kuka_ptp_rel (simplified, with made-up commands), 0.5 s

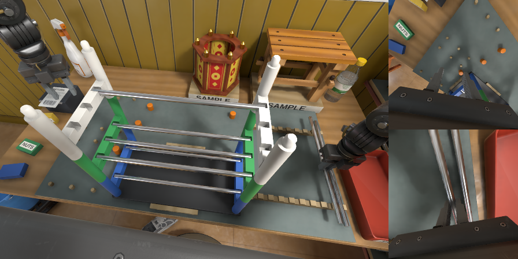R joints 87 52 -121 93 -57 -4 -50, 482 -425 71, -1 0 -100, 1 -100 0, 13. L joints 122 54 -136 90 -71 19 -29, 513 505 281, 0 0 -100, 49 -87 0, 44. Torso joints 851. Base. Head 9 54. Camera 123 10 717, 57 9 -81, 15 -99 0

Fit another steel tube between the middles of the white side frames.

R: PTP_REL {A1 16.22, A2 3.93, A3 2.41, A4 9.65, A5 -14.28, A6 7.37, A7 5.01}
R: GRIP(0.1)
L: PTP_REL {A1 -0.13, A2 -0.10, A3 0.03, A4 -0.02, A5 0.08, A6 -0.03, A7 0.10}
